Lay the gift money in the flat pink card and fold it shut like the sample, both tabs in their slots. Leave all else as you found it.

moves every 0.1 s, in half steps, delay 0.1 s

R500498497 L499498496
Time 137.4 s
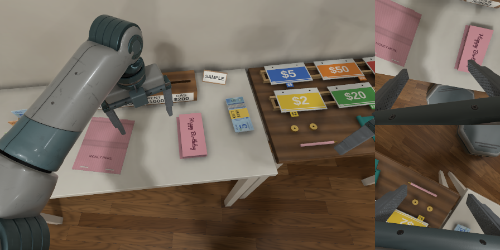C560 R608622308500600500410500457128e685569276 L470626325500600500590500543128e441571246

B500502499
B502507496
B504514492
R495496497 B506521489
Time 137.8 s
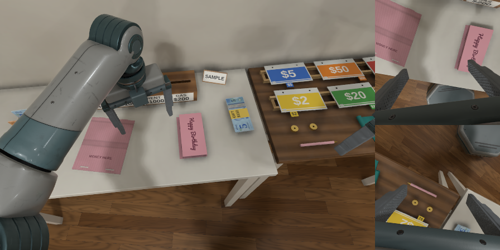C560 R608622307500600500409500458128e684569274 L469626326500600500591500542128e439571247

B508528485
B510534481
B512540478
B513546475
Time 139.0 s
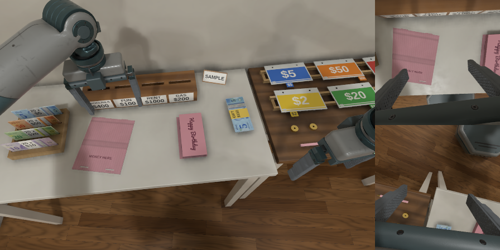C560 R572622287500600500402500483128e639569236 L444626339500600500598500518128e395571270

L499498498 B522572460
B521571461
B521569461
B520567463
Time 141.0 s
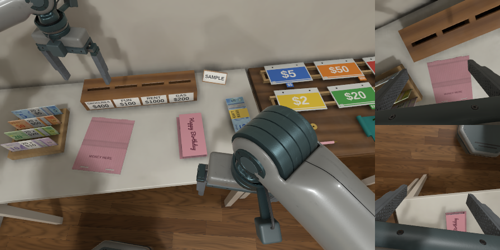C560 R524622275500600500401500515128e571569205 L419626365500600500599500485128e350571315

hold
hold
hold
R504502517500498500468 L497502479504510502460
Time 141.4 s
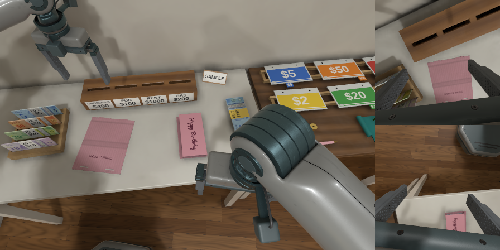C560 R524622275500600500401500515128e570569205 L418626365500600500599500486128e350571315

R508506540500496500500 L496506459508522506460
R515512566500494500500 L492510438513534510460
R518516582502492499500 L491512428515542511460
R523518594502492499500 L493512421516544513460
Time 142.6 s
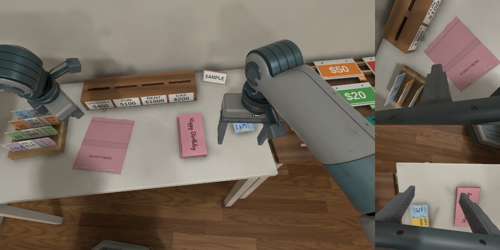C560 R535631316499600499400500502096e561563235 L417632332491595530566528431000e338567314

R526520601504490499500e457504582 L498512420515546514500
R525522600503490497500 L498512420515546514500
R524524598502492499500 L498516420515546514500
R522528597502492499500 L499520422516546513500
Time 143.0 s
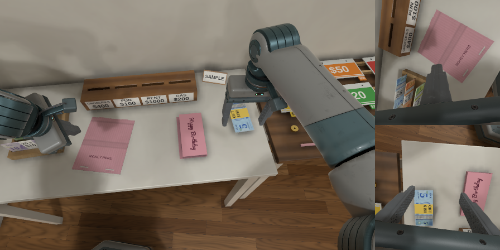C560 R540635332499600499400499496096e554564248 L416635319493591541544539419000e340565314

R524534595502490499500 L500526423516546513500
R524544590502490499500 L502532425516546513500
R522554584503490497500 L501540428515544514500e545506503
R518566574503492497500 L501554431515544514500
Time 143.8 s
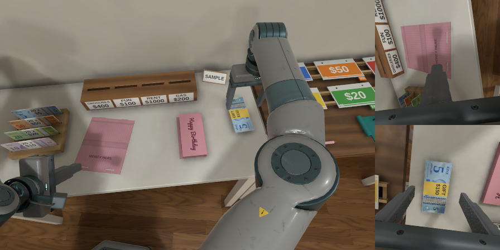C560 R547652357500600499401500488096e536578273 L417651299505582557496558418000e355571315

R501514510502498499500 L500520482
hold
L497500497500502500500
hold
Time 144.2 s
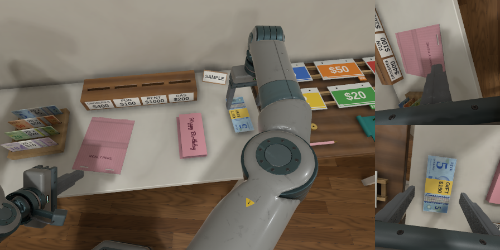C560 R547654359500600500401500487096e534580274 L417653296506581559491559420000e358573315

hold
hold
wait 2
R495494494 L497498497
R495492494
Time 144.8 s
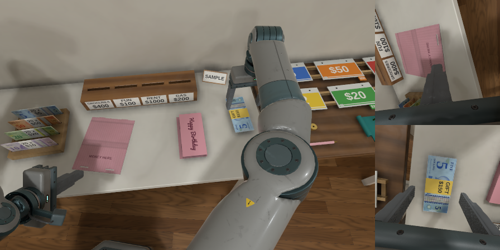C560 R547655359500600500401500487096e534580274 L417653297507581558491559420000e357573315

hold
L497498497
hold
hold
R496520495e492510507
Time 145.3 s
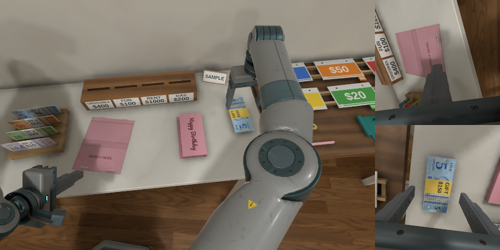C560 R547654358500600500401500487096e535579274 L417653296507581558491559420000e357573315

R496542495500498500500e491520508
R496558495
R497558497
R497552497500498500500
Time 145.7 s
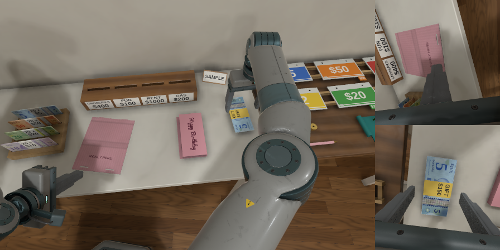C560 R547661358500600500401500486096e534582274 L417653296507581558491559420000e357573315

R497544497
R497530497
R497514497
hold
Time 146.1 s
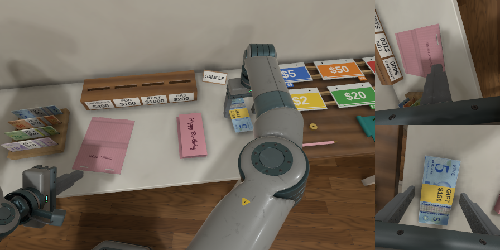C560 R547668358500600500401500485096e534586275 L417653296507581558491559420000e357573315

hold
hold
R497496497502500499469
hold
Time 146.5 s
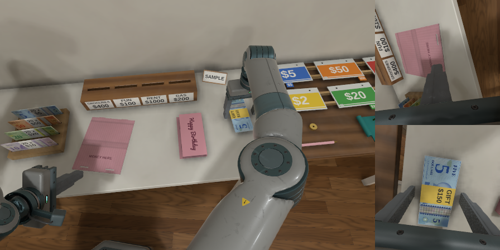C560 R547668358500600500401500485082e534586274 L417653296507581558491559420000e357573315

hold
R497496497500500500500
hold
R497498497500500500495
R497498497
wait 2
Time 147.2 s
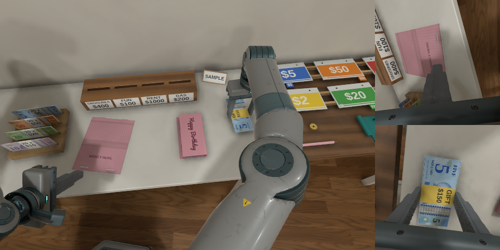C560 R547668358500600500401500485069e535586274 L417653296507581558491559420000e357573315

R490466495
R479436491500502500500
R453418482500514500500
R423422471500528500500e519444479
R399446462500540500500e519450479
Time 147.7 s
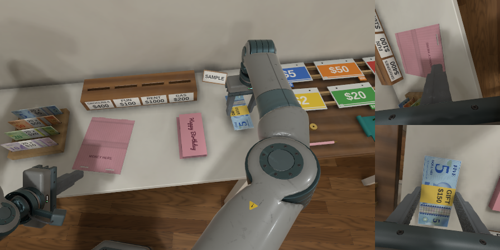C560 R543660357500600500401500489069e538579271 L417653296507581558491559420000e357573315

R390468460498546501500e511460482
R385486459498548501500e505468488
R385494459500550503500e499474498
R385498459500550503500
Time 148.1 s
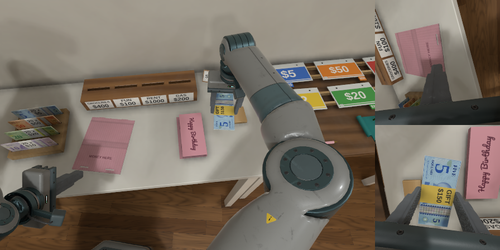C560 R526655351501600500401501514069e540572267 L417653296507581558491559420000e357573315

R384498457500550503500
R385498459498550501500
R385498459498550501500e477482517
R385498459498552501500e473476518
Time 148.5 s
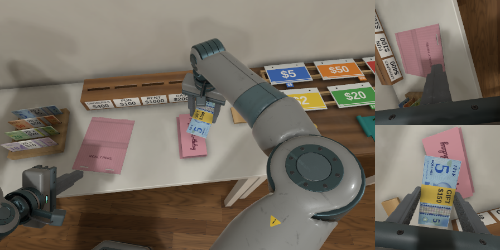C560 R507655345500600500409500541069e539569268 L417653296507581558491559420000e357573315

R385496459498552501500
R384496460500550500500
R387498460500550500500
R387498460501550502500
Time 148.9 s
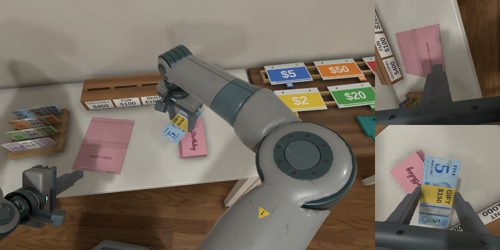C560 R489655339501600500424500565069e534564271 L417653296507581558491559420000e357573315

R387498460500550503500e454480529
R385498459500550503500
R385498459498550501500
R385496459500552500500
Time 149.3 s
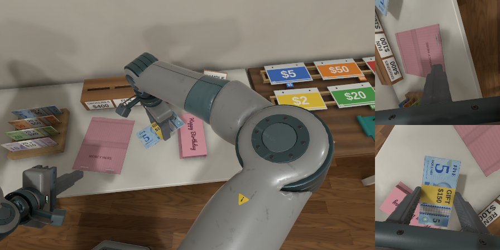C560 R470655333500600500445500584069e526560276 L417653296507581558491559420000e357573315

R385496461500550500500
R387498460500550500500e428478536
R387498460498550501500e422478535
R385498459500550500500
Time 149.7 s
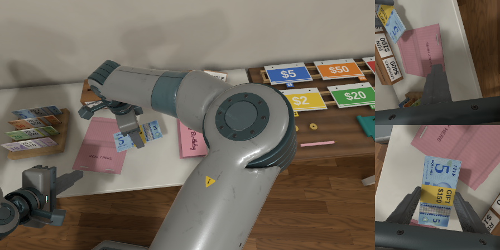C560 R452655327500600500471500596069e515556281 L417653296507581558491559420000e357573315

R385500459500550500500
R383510458501550502500
R385524459501546502500
R402540465500534503500e415512533
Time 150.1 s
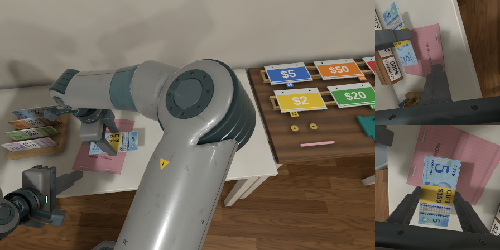C560 R433656321501600500499500600069e501554287 L417653296507581558491559420000e357573315

R428550475e433522529
R460540484e459522520
R482524492e485518510
Re494510505
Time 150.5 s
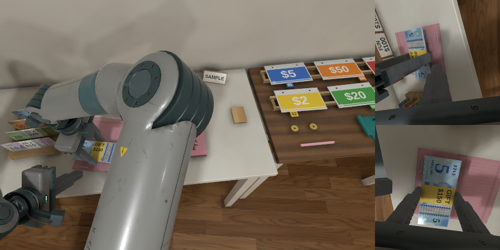C560 R422663317500600500511500599069e492556290 L417653296507581558491559420000e357573315

hold
hold
hold
hold
hold
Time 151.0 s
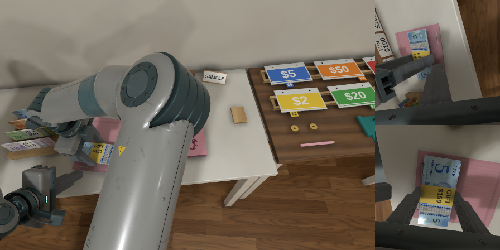C560 R422663317499600500510500599069e492556291 L417653296507581558491559420000e357573315

R502498499
hold
R503500500
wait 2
R499498498
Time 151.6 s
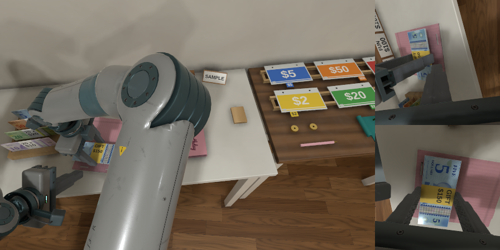C560 R422664317499600500510500599069e493556291 L417653296507581558491559420000e357573315

hold
R499506498502502499500
R499522498
R499534498e480510507
R499538498e477506507
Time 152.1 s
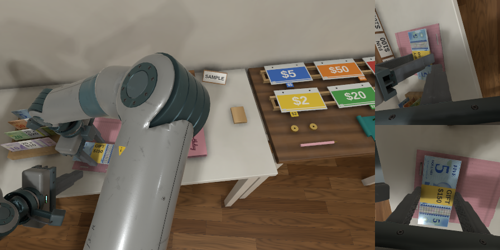C560 R422666317500600500511500599069e491558291 L417653296507581558491559420000e357573315

R500528500e475500505
Re487500503
R500506497500500500511
hold
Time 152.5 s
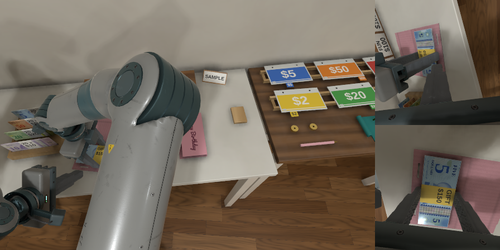C560 R422670318500600500511500599069e488557292 L417653296507581558491559420000e357573315

hold
hold
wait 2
R500482500
R501466504
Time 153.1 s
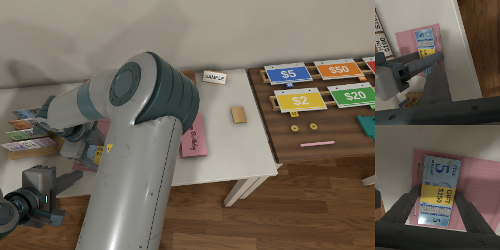C560 R422671317500600500511500599080e488557292 L417653296507581558491559420000e357573315

R502462527
R506470556499500498500 L500500500
R509480590497500500500 L506514519507500499500
R512490616494500500460 L511532541516500500500
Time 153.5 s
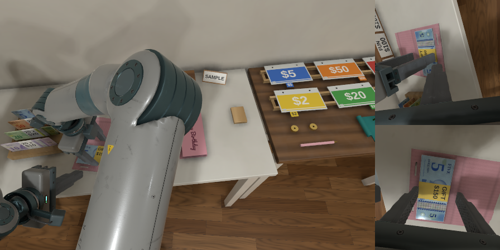C560 R422665323500600500511500599080e489557292 L417653296507581559491559420000e357573315

R514494630e471558522 L518550564524500498500
R514498630496500501500e457560524 L521558574530500498500
R511512609 L519554568527500498500
R508528580 L514546554521500497500
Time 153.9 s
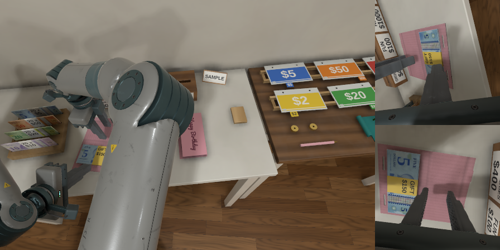C560 R425665343500600496511504599040e484566295 L420661307507573568492569428000e360581316

R505536546 L509538532514500498500
R503534521 L505534515
R501522507 L501522504
R500510500
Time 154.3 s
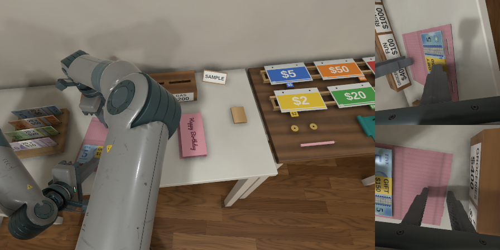C560 R426670352500600496511504599040e481572297 L421668312508567574492574434000e362586316

hold
hold
hold
R499500496
R499498490
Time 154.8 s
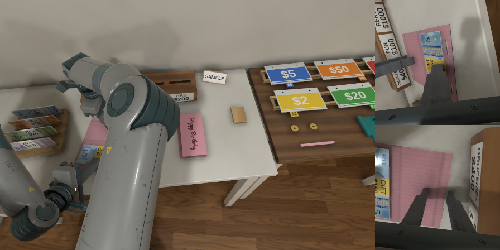C560 R426671352500600497511503599040e481573297 L421668312508566575493575435000e362587316

R497498487
R498498489
R498496491497500500500
R499494493494500500500
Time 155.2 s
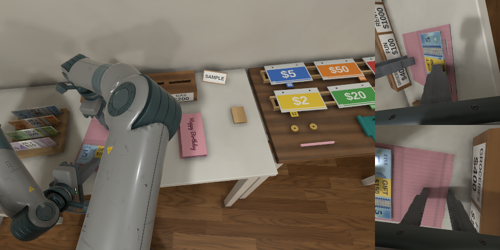C560 R425671351500600497511503599041e482572297 L421668312508566575493575434000e362587316

R499488493490500501500
R499484493486500502500
R500488500486500502500
R500494506
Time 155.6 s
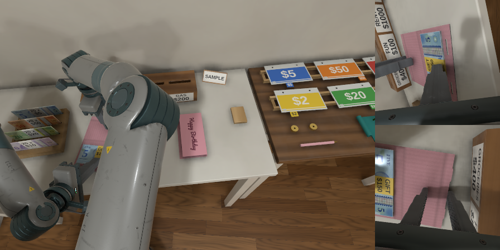C560 R426669351499600491511509599041e480573297 L421668312508566575493575434000e362587316

R500504506
R500506503
R500506494
R499502490
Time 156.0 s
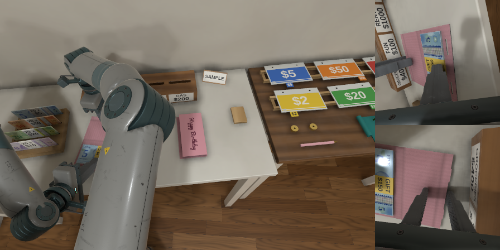C560 R425670351499599489511511599040e479575297 L421668312508566575493575434000e362587316

R501494489496500501500
R501486492490500501500
R501476492480500501500
R499466490470500502500
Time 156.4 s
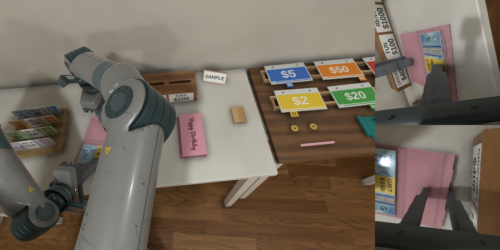C560 R425668350499599485511515598041e478576298 L421668312508566575493575434000e362587316

R498458489466500503500
R498452486466500503500
R497452481469500503500
R497452479474500504500
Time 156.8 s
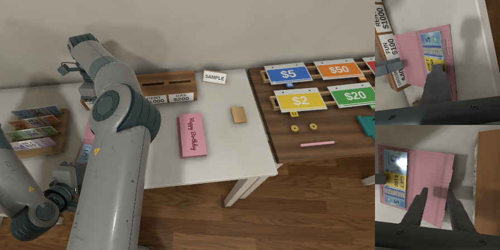C560 R425661349497595467511533594041e470581299 L421668312508566575493575434000e362587316

R498452476479500503500
R498454473486500502500e483490499
R498460473
R498468476
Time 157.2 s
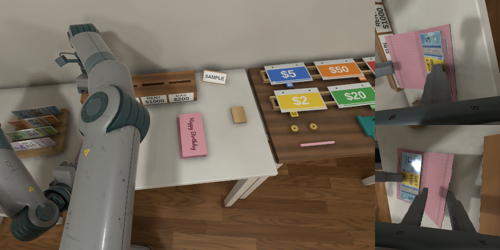C560 R425654346496591459511541590041e467579299 L421668312508566575493575434000e362587316

R498478483
hold
hold
R500498497498500501460
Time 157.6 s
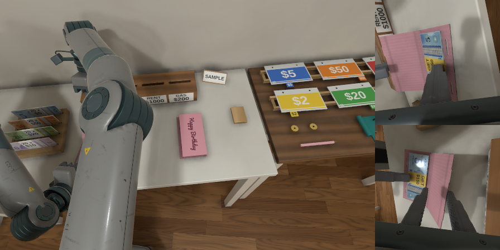C560 R425652344496591459511542590036e469577298 L421668312508566575493575434000e362587316

R500498497
hold
hold
hold
hold
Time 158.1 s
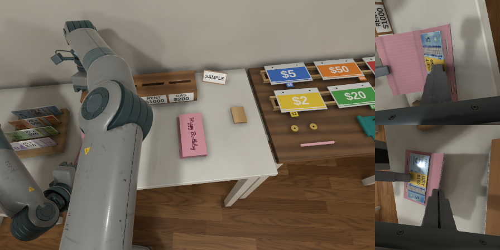C560 R425652344496591458510542590001e468577298 L421668312508566575493575434000e362587316

hold
hold
R500502497
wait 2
R501510504514500498500
R502516511526500496500
R503524519539500496500
R504530520546500495500
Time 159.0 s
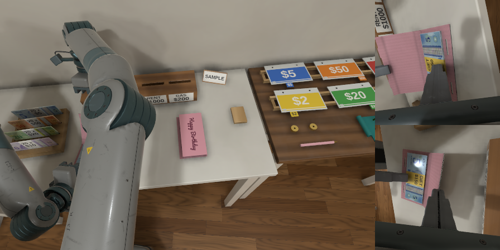C560 R425653345497594465511535593001e473574298 L421668312508566575493575434000e362587316

R504534520549500495500e556450486
R503536519550500494500
R502536514550500494500
R502534511550500494500
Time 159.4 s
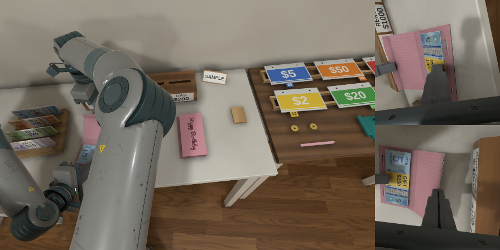C560 R425658349500600491511509599001e482565295 L421668312508566575493575434000e362587316

R502532509550500494500
R501530504547500497500
R501524502537500497500
R499518498527498498500e486472493
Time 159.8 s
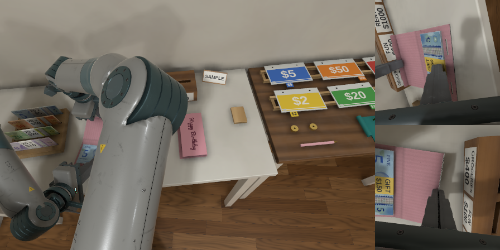C560 R425664351503598520511480597001e484558293 L421668312508566575493575434000e362587316

R488520489514496498500e434442488
R492516491511498498500e370400472
R500506497502500499500e377412474 Le497498500
R507496502486504499540e443470491
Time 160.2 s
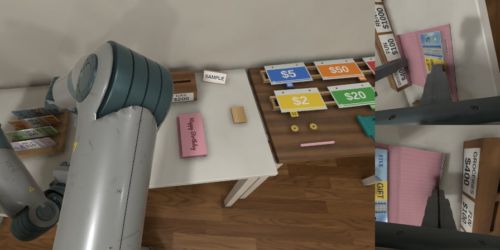C560 R424667350503595530510470595001e470545289 L422668313508566575493575434000e362586316

R510494505470504502540
R507496505459502504540e553588534
R503508495451500505521e554614538
R499518480450500506500e538620536
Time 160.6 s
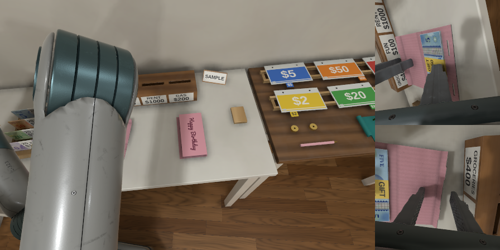C560 R425666351502599515511485598062e475553293 L421668313508566575493575435000e362586315

R498520467450500506500e516614531
R497512463451500505500
R498496464452500509500
R500480469455502515500
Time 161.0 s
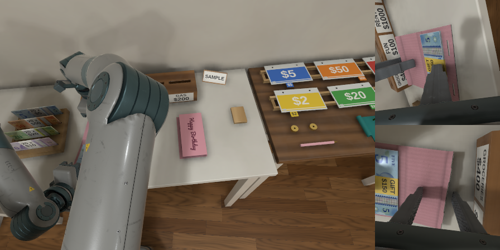C560 R425669347499599487511513598062e476569297 L421668313508566575493575435000e362586315

R508460469460506521500e525564508
R516438470467508529500
R526422459475512535500
R530414446484514537500
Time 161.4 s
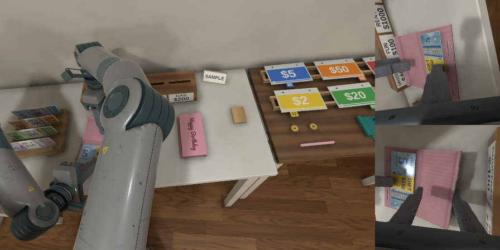C560 R426662342486593466511536593063e484576297 L421668312508566575493575434000e363586315

R531422426494516539500
R528434407504516539500e675464434
R520452401509516535500
R510470404512512526500
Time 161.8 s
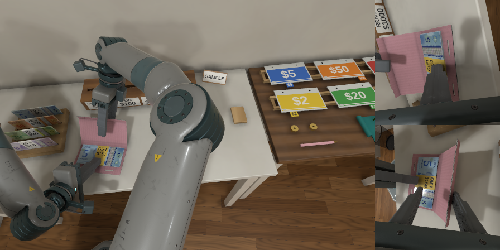C560 R431650331464587466510540591063e511570287 L422668312508566575493575435000e362586315

R499486409513510521500
R494498410513506515500
R492506414512504511500
R493516421511502507500
